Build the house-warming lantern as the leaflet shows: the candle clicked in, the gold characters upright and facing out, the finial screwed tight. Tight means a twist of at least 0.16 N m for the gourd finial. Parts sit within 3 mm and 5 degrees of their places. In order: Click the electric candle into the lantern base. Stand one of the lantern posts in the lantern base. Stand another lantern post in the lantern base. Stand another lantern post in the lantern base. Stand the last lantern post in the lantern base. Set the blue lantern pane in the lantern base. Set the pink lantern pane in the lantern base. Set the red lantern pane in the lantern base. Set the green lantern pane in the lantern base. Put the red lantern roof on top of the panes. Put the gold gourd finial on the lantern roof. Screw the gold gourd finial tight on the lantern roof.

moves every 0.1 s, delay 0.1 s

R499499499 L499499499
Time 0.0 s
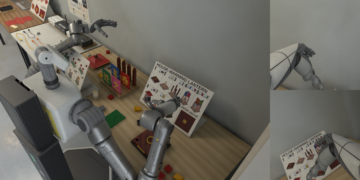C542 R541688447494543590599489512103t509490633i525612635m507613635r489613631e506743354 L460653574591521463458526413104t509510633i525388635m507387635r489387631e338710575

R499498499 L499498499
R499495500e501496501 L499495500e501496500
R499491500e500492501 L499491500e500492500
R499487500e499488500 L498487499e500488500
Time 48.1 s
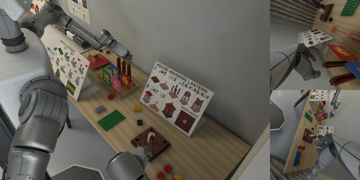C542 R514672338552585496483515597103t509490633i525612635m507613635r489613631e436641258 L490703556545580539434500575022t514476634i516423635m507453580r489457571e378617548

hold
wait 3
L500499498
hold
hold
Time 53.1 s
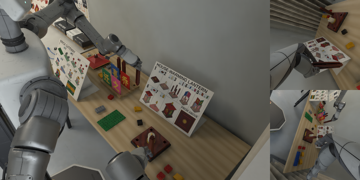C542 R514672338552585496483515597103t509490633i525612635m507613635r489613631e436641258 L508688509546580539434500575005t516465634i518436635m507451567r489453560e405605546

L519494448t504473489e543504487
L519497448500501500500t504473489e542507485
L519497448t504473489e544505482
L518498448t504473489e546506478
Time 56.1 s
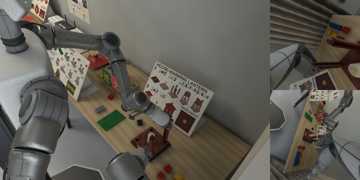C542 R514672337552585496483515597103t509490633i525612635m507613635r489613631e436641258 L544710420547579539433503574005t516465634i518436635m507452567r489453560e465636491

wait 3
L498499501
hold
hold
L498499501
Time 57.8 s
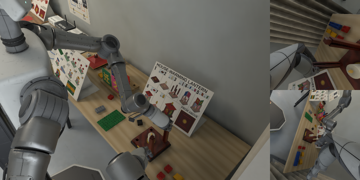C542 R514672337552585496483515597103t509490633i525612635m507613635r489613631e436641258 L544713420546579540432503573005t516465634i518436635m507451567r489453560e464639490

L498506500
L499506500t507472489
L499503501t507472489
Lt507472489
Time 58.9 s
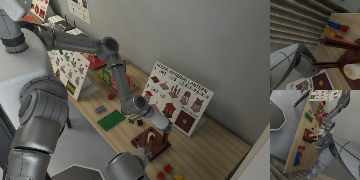C542 R514672337552585496483515597103t509490633i525612635m507613635r489613631e436641258 L543716420547579540432504573008t516467634i518433636m507452567r489453560e464641489

Li500500499
Lt500502500i500498500
Lt499506500i499493500m500501503r500501503
Lt499507500i499492500m500501505r500501505
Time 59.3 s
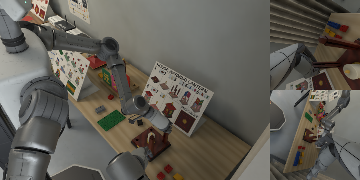C542 R514672337552585496483515597103t509490633i525612635m507613635r489613631e436641258 L543716420546579540432503573010t516468634i518432636m507452567r489453560e464641489

Lt500504500i499495500m500502508r500501506
Lm500501508r500501506
Lt500499500m500500507r500501505
L498498500t500501500i500499500m500499504r500502504
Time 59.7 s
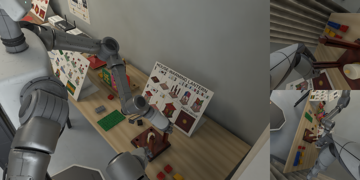C542 R514672337552585496483515597103t509490633i525612635m507613635r489613631e436641258 L544716420547579540432503573017t515473634i517425636m507454577r489455568e464641489

L498489500t500503500i500497500r500501503
L499479501500499499500m500500501e506484503
L497472505500497500500m500500501r500500501
L494469511500494500500
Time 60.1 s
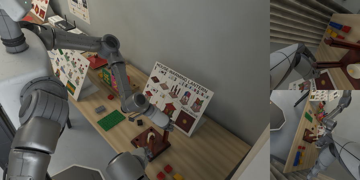C542 R514672337552585496483515597103t509490633i525612635m507613635r489613631e436641258 L543709420546579540431504572022t514476634i517423636m507453580r489456571e465635491

L489470524500490500500
L484474536500487500500e493482524
L480480546501486501500e489485527
L479484549501485501500e486488528
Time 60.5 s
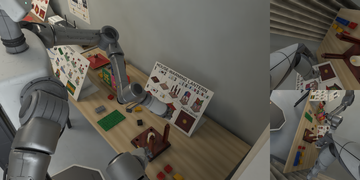C542 R514672337552585496483515597103t509490633i525612635m507613635r489613631e436641258 L537698434539579547420504560022t514476634i517422636m507453580r489456571e462628502

L478488551501484501500e483492528
L478489551501484500500e481493528
L478491552501484500500e480494527
L478493552501484501500e479495526
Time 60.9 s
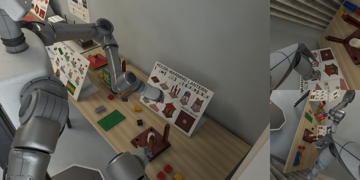C542 R514672337552585496483515597103t509490633i525612635m507613635r489613631e436641258 L528693456527579554409504541022t514476634i517422636m507453580r489456571e453625514

L478495552501484501500e478495525
L477496552501484501500e476494525
L478496552501485501500e475496523
L478497552500485501500e474496522
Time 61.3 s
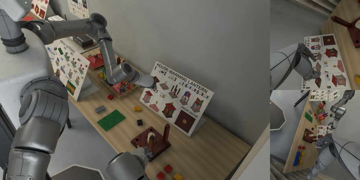C542 R514672337552585496483515597103t509490633i525612635m507613635r489613631e436641258 L519691477514579559402503520022t514476634i517422636m507453580r489456571e443623525

L477498553500484500500e474494521
L478498553501484500500
L478498553501484501500
L478499552500485501500e473494517
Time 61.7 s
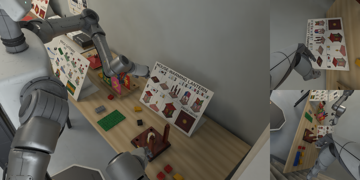C542 R514672337552585496483515597103t509490633i525612635m507613635r489613631e436641258 L509691500500580561400502497022t514476634i517422636m507453580r489456571e431621534

L477500553500485501500e473492516
L478500553500485500500e473494514
L478501553500485500500e476495511
L478502552501485500500e477495510
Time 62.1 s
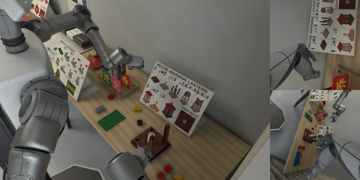C542 R514672337552585496483515597103t509490633i525612635m507613635r489613631e436641258 L500691522486580558403501476022t514476634i517422636m507453580r489456571e419618540

L478503552501485500500e477497509
L478504552500485500500e478496508
L478505553500485501500e479497507
L479507552500485501500e483499505
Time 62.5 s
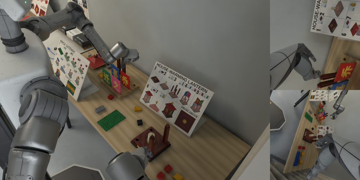C542 R514672337552585496483515597103t509490633i525612635m507613635r489613631e436641258 L492693541475580555409501458022t514476634i517422636m507453580r489456571e411616543

L480508547500486500500e486499504
L482509541500488500500
L485510535500490500500
L489511527501491500500
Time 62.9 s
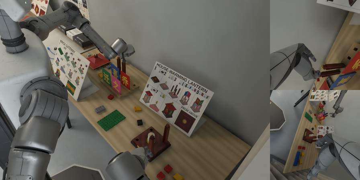C542 R514672338552585496483515597103t509490633i525612635m507613635r489613631e436641258 L483697562463580548420500439022t514476634i517422636m507453580r489456571e404617545

L492512518501493500500
L495512510500496500500
L497507504500498499500
hold
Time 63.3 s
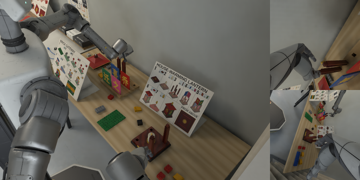C542 R514672338552585496483515597103t509490633i525612635m507613635r489613631e436641258 L481702567460580545425499434022t514476634i517422636m507453580r489456571e404619545

hold
hold
L499499500
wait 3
L501511500
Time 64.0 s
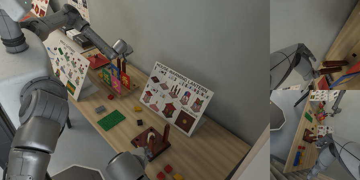C542 R514672338552585496483515597103t509490633i525612635m507613635r489613631e436641258 L481702567460580545425500434022t514476634i517422636m507453580r489456571e404620545

L502524500500501500500e510514495
L501531500e510517494
L499529500t500499500i499502499
L499522500t500497500i500504499
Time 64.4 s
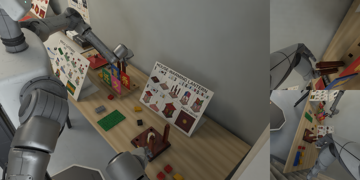C542 R514672338552585496483515597103t509490633i525612635m507613635r489613631e436641258 L482713567460580545425500434022t514476634i517423636m507453580r489456571e407626543

L498514500t501489498i501511498m500500498r500500498
L499506499t500498500i500502500m500500501r500501500
Lt500493499i500506499m500500499r500500499
L499500500500500500500t499504501i499496501m500500501r500500501
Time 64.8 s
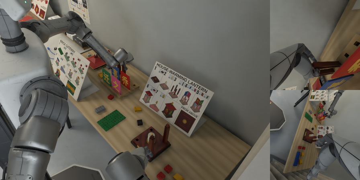C542 R514672337552585496483515597103t509490633i525612635m507613635r489613631e436641258 L481717567461580545425500434013t515470633i517429635m507453580r489457571e407629542

Lt499502501i499498501
Lt500500501i500501501
Lt501496500
Lt501495500i500505500
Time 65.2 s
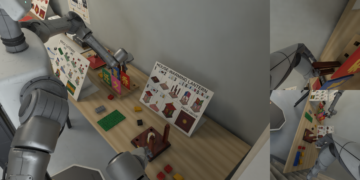C542 R514672338552585496483515597103t509490633i525612635m507613635r489613631e436641258 L481718567460580545425500434014t515471634i516428636m507453580r489456571e408629542

Lt501495500i500505500
Li500505500
Lt501496500i501505500
Lt500495498i501506498
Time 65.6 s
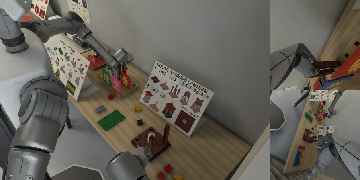C542 R514672337552585496483515597103t509490633i525612635m507613635r489613631e436641258 L481718567460580545425500434007t516466634i517433636m507453580r489456571e408629542

Lt501484494i502516494m500500497r500500497
Lt502474490i504525489
Lt503472489i505526489m500500496r500500497
Lt503473490m500500497r500500497
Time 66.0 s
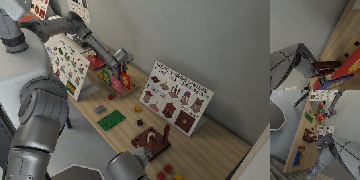C542 R514672338552585496483515597103t509490633i525612635m507613635r489613631e436641258 L481718567460580545425500434005t516465634i517435635m507453577r489456568e408629542

Lt503473489m500500497r500500497
Lt503473489m500500497r500500497
Lt503473489m500500497r500500497
L499497500t503474490m500500497r500499497
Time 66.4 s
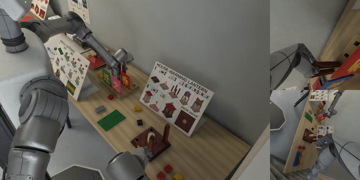C542 R514672337552585496483515597103t509490633i525612635m507613635r489613631e436641258 L481718567460580545425500434004t516464634i517435635m507453574r489456565e408629542

L499489500t503474490m500500497r500499497
L499480500500501500500t503474490m500500497
L499473499500504500500t503474490m500500497r500499498
L500469497500508500500t503474490m500499497e491478507
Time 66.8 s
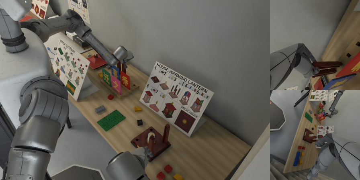C542 R514672338552585496483515597103t509490633i525612635m507613635r489613631e436641258 L481712567461580546424500435004t516464634i517435635m507453570r489455562e406627543

L503467493500513500500t503474490r500499499e490475507
L507466488500517500500t503474490r499499499e487474507
L510467483500519500500t503474490
L514470478500520500500t503474490
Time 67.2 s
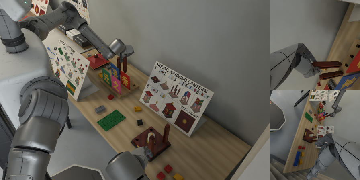C542 R514672338552585496483515597103t509490633i525612635m507613635r489613631e436641258 L484699564471580553412500452005t516464634i517435635m507452568r489454560e401617546

L517474475500520500500t503474490
L518477473499520500500t503474490
L518480472499520500500t503474490
L519482471499520500500t503474490e505487500
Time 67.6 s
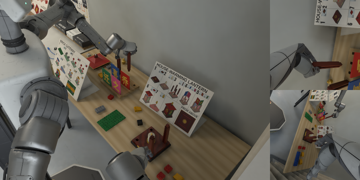C542 R514672338552585496483515597103t509490633i525612635m507613635r489613631e436641258 L492688553488579559402500480005t516464634i517435635m507452568r488454560e398610547

L519485470500520500500t503474490
L519485468500520500500t503474490
L517488467499520500500t503474490
L517489467499520500500t502474490
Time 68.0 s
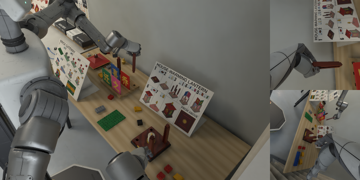C542 R514672337552585496483515597103t509490633i525612635m507613635r489613631e436641258 L501682540505579561400500509005t516464634i517435635m507452568r488454560e400606547

L516491467499520500500t502474490
L515491466499520500500t502474490e509493498
L514492465500520500500t502474490e511492498
L513493464500520500500t502474490e512494497
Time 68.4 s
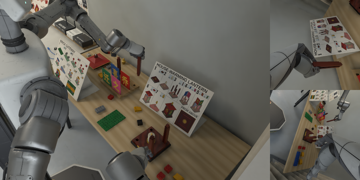C542 R514672338552585496483515597103t509490633i525612635m507613635r489613631e436641258 L510678524524579556408499540005t516464634i517435635m507452568r488454560e404602546

L512494464499520500500t502474490e512494497
L510496464499520500500t502474490
L508496463499520500500t502474490
L506498463499520500500t502474490
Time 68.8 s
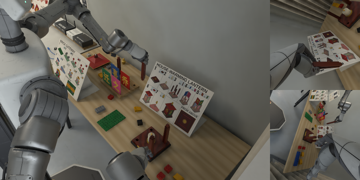C542 R514672337552585496483515597103t509490633i525612635m507613635r489613631e436641258 L515676508539580547424499565005t516464634i517435635m507452568r488454560e409600545

L505498463499521500500t503474490
L504499462499521500500t503474490
L503500462499520500500t503474490
L501501462499520500500t503474490
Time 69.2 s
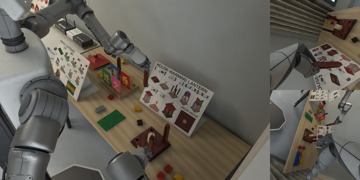C542 R514672337552585496483515597103t509490633i525612635m507613635r489613631e436641258 L518676492551580533446499584005t516464634i517435635m507452568r488454560e415599543

L499502462499520500500t503474490
L497503463500520500500t503474490
L496504463500520500500t503474490
L495505463499520500500t503474490
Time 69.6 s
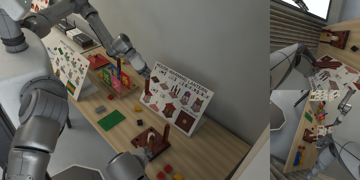C542 R514672337552585496483515597103t509490633i525612635m507613635r489613631e436641258 L518677477557580519470499595005t516464634i517435635m507452568r488454560e421597540

L494506463499520501500t503474490
L492507463500520501500t503474490
L491508464500520500500t503474490
L490509465499520500500t503474490
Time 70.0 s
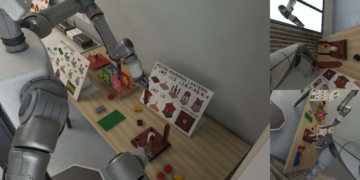C542 R514672337552585496483515597103t509490633i525612635m507613635r489613631e436641258 L516680460560580502498499600005t516464634i517435635m507452568r488454560e431595535

L489511466499520500500t503474490
L489512466500520501500t503474490
L489514467500520501500t503474490
L488516467500520500500t503474490
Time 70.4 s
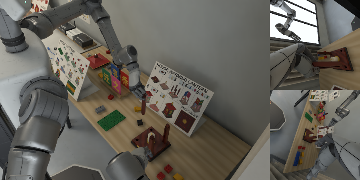C542 R514672337552585496483515597103t509490633i525612635m507613635r489613631e436641258 L512686443557580482531500595005t516464634i517435635m507452568r488454560e444595527

L487518469500520500500t503474490
L488520471500520500500t503474490
L489524475500520501500t503474490
L490527477500520501500t503474490
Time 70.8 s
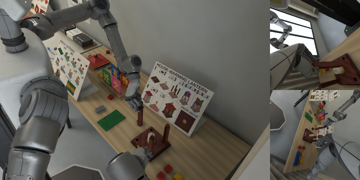C542 R514672337552585496483515597103t509490633i525612635m507613635r489613631e436641258 L508694431551580468554499584005t516464634i517435635m507452568r488454560e452598520

L493526483500517500500t503474490
L495524489500514500500t503474490
L497520496500511500500t503474490
L498515499500508500500t503474490
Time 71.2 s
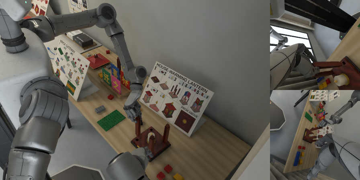C542 R514672337552585496483515597103t509490633i525612635m507613635r489613631e436641258 L505705424541580457572500569005t516464634i517435635m507452568r488454560e460605510

L499508500500504500500t503474490
Lt503474490
Lt503474490
Lt503474490
Lt503474490
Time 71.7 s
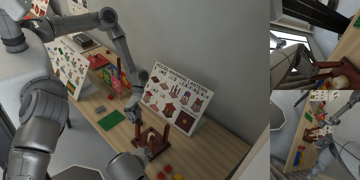C542 R514672337552585496483515597103t509490633i525612635m507613635r489613631e436641258 L505708424539580454576500565005t516464634i517435635m507452568r488454560e462608507

Lt503474490
Lt503474490
L498502500499499501500t503474490
L498505500498498502500t503474490
L498505500499498501500t503474490
Lt503474490
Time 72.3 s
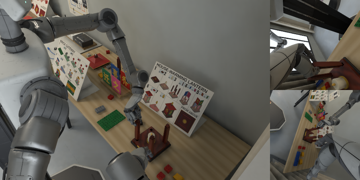C542 R514672337552585496483515597103t509490633i525612635m507613635r489613631e436641258 L505710424538580454575503566005t516464634i517435635m507452568r488454560e462610507

Lt503474490
Lt503474490
L499499501t503474490
L499500501t503474490
L499502501499500500500t503474490
L499503501t503474490
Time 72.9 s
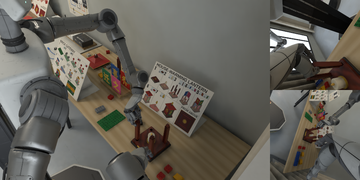C542 R514672337552585496483515597103t509490633i525612635m507613635r489613631e436641258 L505711424538580454575503567005t516464634i517435635m507452568r488454560e462611507

L499503501t503474490
L498503500t503474490
L498504500t503474490
L499505500t503474490
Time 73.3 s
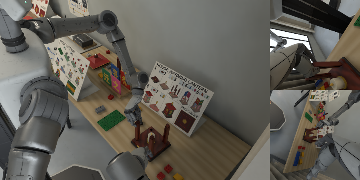C542 R514672337552585496483515597103t509490633i525612635m507613635r489613631e436641258 L505712424538580454575503567005t516464634i517435635m507452568r488454560e462613507

L499506500t503474490
L498507500t503474490
L498506500t503474490
Lt503474490
